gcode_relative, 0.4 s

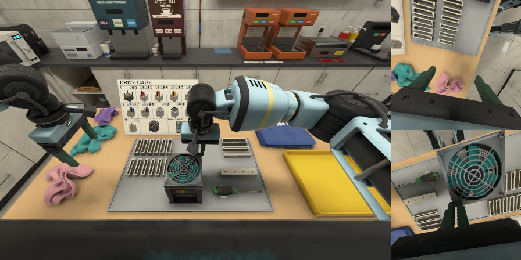R 393 -14 189, 0 0 -100, 3 100 0, 7. L 366 347 245, 0 1 -100, -100 1 0, 93. Base. Head 0 46. Camera 116 0 587, 69 0 -72, 0 -100 0

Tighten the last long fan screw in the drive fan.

T1 G91 G1 X0.0 Y0.6 Z-0.1 A0.4 B0.3 C-48.8 S0.4
